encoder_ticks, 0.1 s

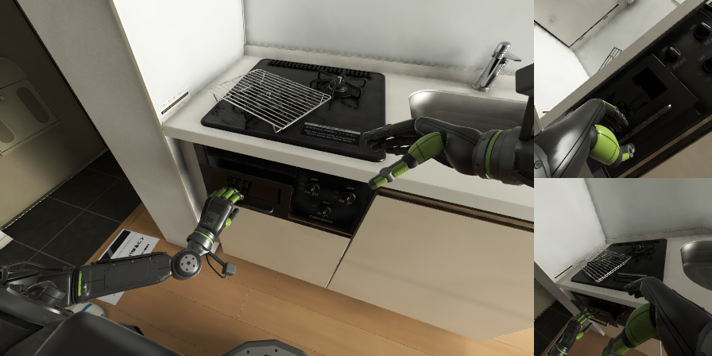R joints 57 41 -34 125 -110 74 -101, 435 -44 318, -9 76 -64, 99 11 -1, 96, tips 15 -12 123, 21 106 124, 4 106 125, -13 107 122, -28 104 102. L joints 3 55 -50 108 102 49 -57, 470 253 18, 83 -6 -56, -56 5 -83, 30, tips 15 -24 124, 21 -69 126, 4 -69 126, -13 -70 121, -27 -72 109. Torso joints 248. Camera 97 27 575, 66 23 -72, 33 -94 0
2701,2513,1667,3473,797,2888,895,96,15,-12,123,21,106,124,4,106,125,-13,107,122,-28,104,102,2083,2674,1476,3280,3204,2603,1401,30,15,-24,124,21,-69,126,4,-69,126,-13,-70,121,-27,-72,109,248

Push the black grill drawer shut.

2700,2513,1667,3473,798,2888,895,96,15,-12,123,21,106,124,4,106,125,-13,107,122,-28,104,102,2120,2650,1482,3243,3218,2567,1397,31,15,-24,124,21,-69,125,4,-72,126,-13,-70,122,-27,-72,109,248
